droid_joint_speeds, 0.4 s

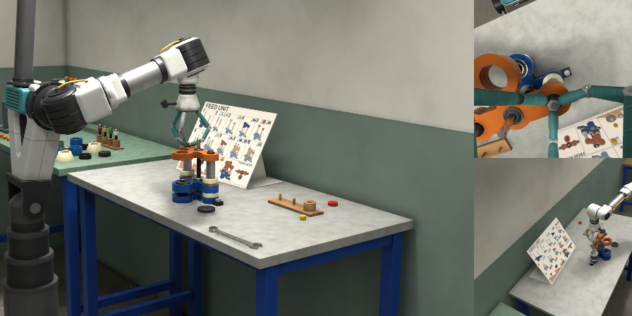R joints 117 12 -107 91 111 -78 34, 603 59 150, 0 0 -100, 77 64 0, 19, tips 0 -16 167, 14 8 166, -14 8 168. Torso joints 281. Base. Camera -711 -2015 644, 58 79 -21, 81 -59 1

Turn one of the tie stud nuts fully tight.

[0.00, 0.00, -0.01, 0.01, 0.00, 0.01, 0.07, 1.00, 0.000, 0.013, -0.003, -0.010, -0.006, -0.002, 0.013, -0.009, -0.003, 0.000, 0.000, 0.000, 0.000]
